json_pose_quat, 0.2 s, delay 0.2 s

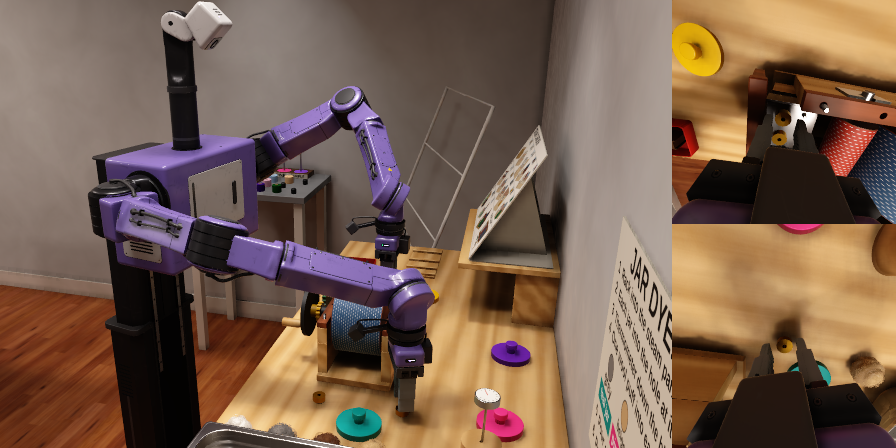R 654 -172 38, 0 1 -100, 50 -86 0, 34. L 497 145 112, 0 -1 -100, 18 -98 1, 32. Base. Camera 960 -1078 695, -42 85 -32, 90 44 0
{"right": {"position": [0.654, -0.172, 0.038], "rotation": [0.002, -0.965, -0.261, -0.003], "gripper": 0.034}, "left": {"position": [0.497, 0.145, 0.112], "rotation": [0.003, 0.996, 0.090, 0.000], "gripper": 0.032}, "base": [0.000, 0.000, 0.000]}

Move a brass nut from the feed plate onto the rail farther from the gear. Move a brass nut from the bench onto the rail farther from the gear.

{"right": {"position": [0.657, -0.172, 0.023], "rotation": [0.001, -0.965, -0.261, 0.001]}, "left": {"position": [0.496, 0.146, 0.098], "rotation": [-0.003, 0.996, 0.094, 0.002]}}
